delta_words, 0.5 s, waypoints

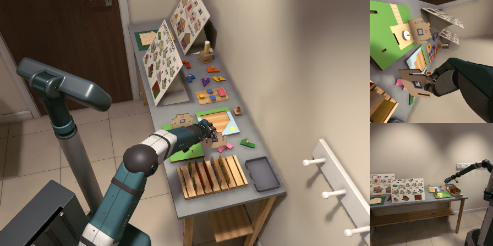R 146 1133 899, 65 75 11, -16 -1 99, 0, tips 16 40 124, 21 54 125, 5 54 125. Base. Camera 2072, 1 76 65, 100 -1 0

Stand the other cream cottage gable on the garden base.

R right 0t506532483i499476487m500490495 B523501527
